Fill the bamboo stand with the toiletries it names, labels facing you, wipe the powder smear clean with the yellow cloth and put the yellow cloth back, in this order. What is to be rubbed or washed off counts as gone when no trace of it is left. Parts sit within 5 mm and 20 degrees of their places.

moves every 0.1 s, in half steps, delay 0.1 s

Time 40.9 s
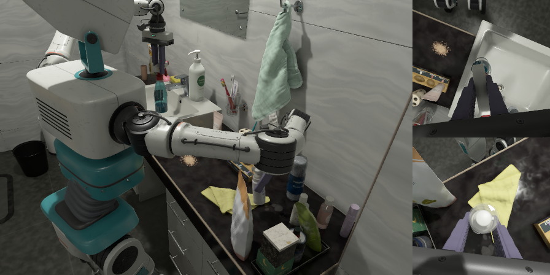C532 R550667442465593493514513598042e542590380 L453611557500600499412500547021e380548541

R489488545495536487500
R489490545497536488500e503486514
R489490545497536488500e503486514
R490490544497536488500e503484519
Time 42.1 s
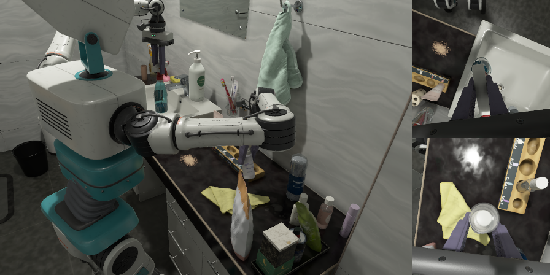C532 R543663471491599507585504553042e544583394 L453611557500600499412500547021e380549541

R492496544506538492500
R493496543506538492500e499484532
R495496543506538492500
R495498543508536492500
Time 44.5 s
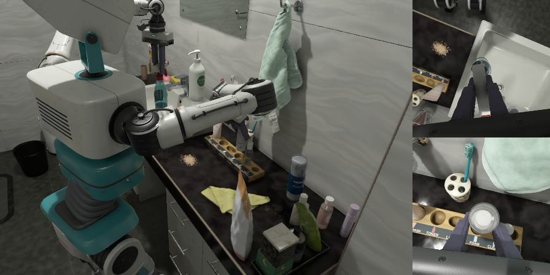C532 R547664516540587530560500420042e540581428 L453611557500600499412500547021e380549541

R500498500
Re497490503
hold
hold
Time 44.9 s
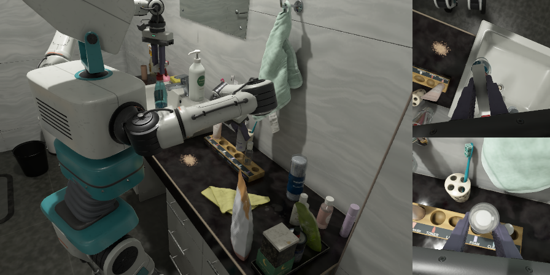C532 R547664516540587530560500420042e540580429 L453611557500600499412500547021e380549541

hold
R500516500
R499532502
R497540501
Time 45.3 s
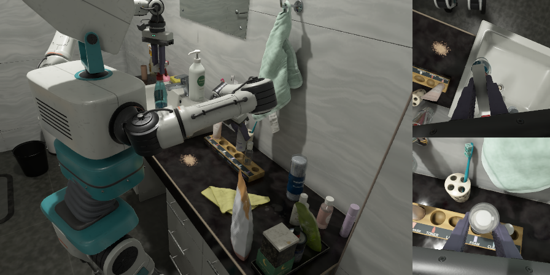C532 R547667516540587530560500420042e540582430 L453611557500600499412500547021e380549541

R498540499
R498536499
R500532500
R500526500
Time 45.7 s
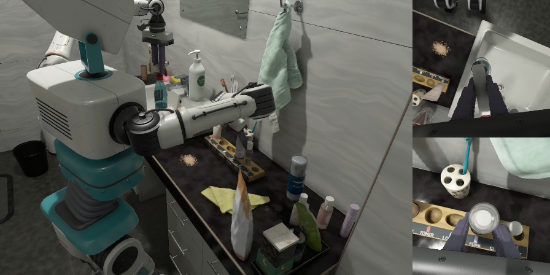C532 R546674516540587530560500420042e540585431 L453611557500600499412500547021e380549541

R500522500500502500513
R500512500
hold
hold
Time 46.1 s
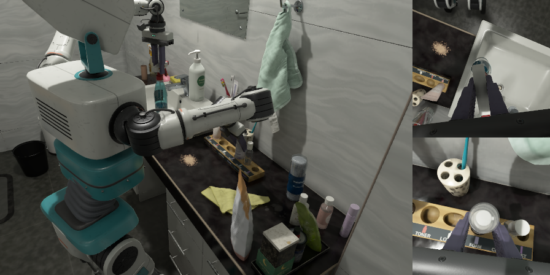C532 R547679517540587529559500419042e540588432 L453611557500600499412500547021e380549541

hold
hold
hold
hold
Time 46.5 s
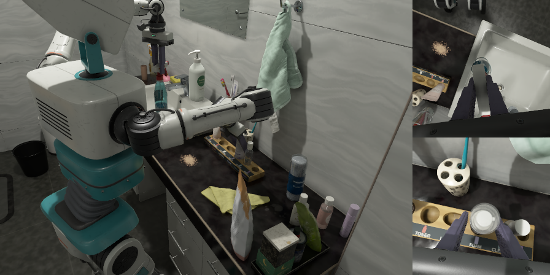C532 R547679517540587529559500419055e540588432 L453611557500600499412500547021e380549541

hold
R500482500
R500462500
R500440500e499462487
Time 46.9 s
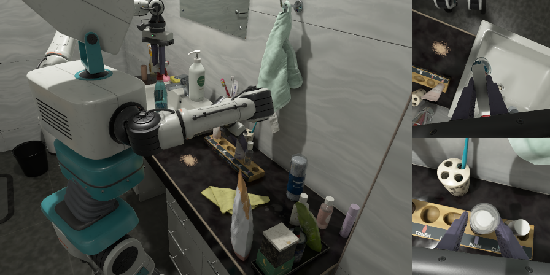C532 R547676517540587530559500419055e540586431 L453611557500600499412500547021e380549541

R500424500
R500422500
R502430496
R510442482497498501500
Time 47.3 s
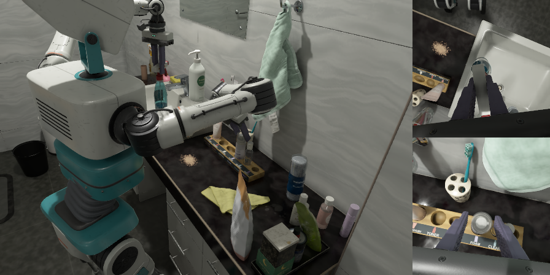C532 R547661517540587530559500420055e539578428 L453611557500600499412500547021e380549541

R520456463497498503500
R533464438493498506500
R545468419490496509500e513488419
R550472408489496511500e510492411
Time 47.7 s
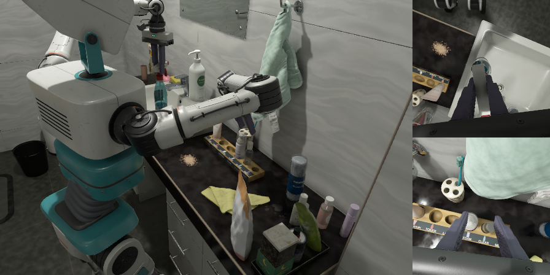C532 R551652509538588528560499420055e541575418 L453611557500600499412500547021e380549541

R552476407491496511500
R554480408491496511500
R554482408489496511494
R556482409489496511500
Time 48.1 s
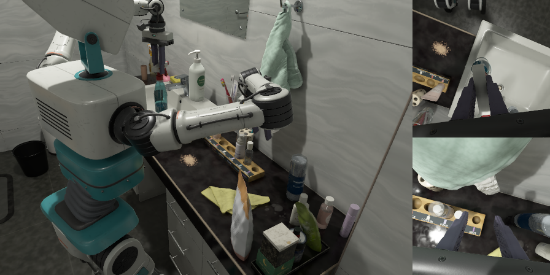C532 R564646486528593522564499423055e543577394 L453611557500600499412500547021e380549541

R558484409489496511500
R558486409489496511500e491510449
R559490408489496511500e491506459
R560494410489496511500
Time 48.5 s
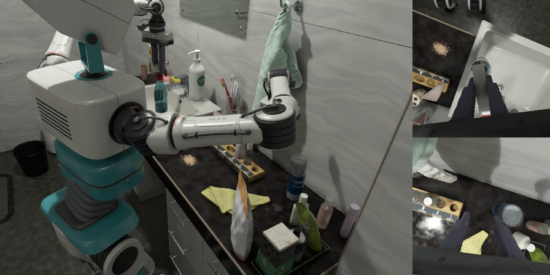C532 R577642466520597516566498425049e541579382 L453611557500600499412500547021e380549541

R562498411489496511500
R563504412489496511500
R563512412489496511500
R564520414489496511500
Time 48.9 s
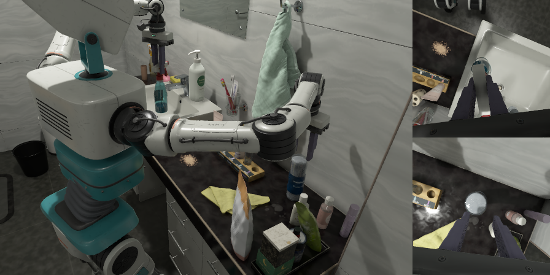C532 R591643446511599509569499428049e541582379 L453611557500600499412500547021e380549541

R563528418489496511500
R558536425490496509500
R551540437492496508500
R535538458494496504500e509506525
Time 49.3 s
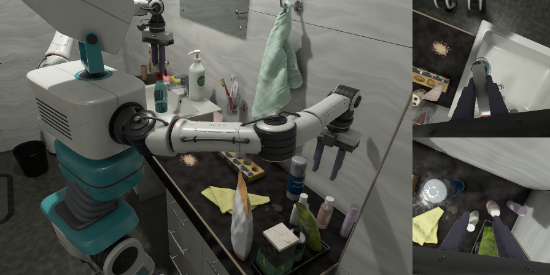C532 R604649429502600502571500430049e543584384 L453611557500600499412500547021e380549541

R520532478e506502516
R510518491498500499500
hold
hold
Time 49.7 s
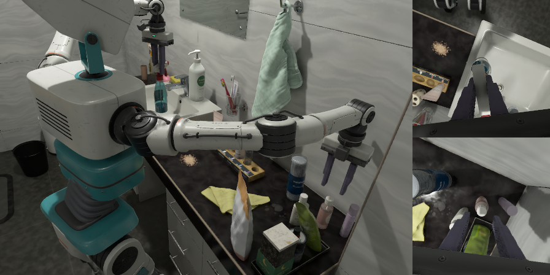C532 R608655424500600500572500431049e543585386 L453611557500600499412500547021e380549541

hold
R502518501
R501538503
R501550503
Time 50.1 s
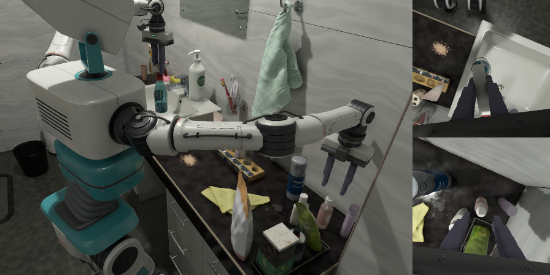C532 R608656424500600500572500431049e543585386 L453611557500600499412500547021e380549541

R502554501
R500550500
R500538500
R500520500
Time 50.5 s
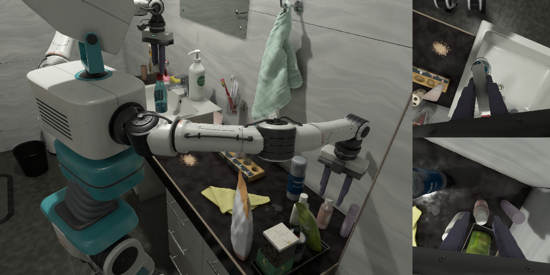C532 R608669425500600500572500431049e544590387 L453611557500600499412500547021e380549541

hold
hold
R500500500500498500474
hold
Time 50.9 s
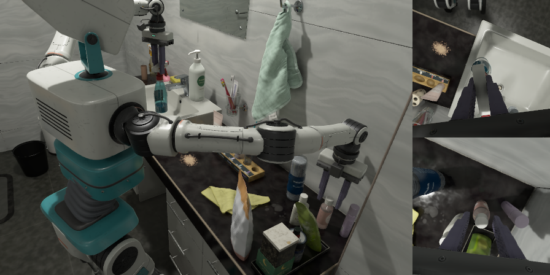C532 R608670425500600500572499431049e544590387 L453611557500600499412500547021e380549541

hold
hold
hold
hold
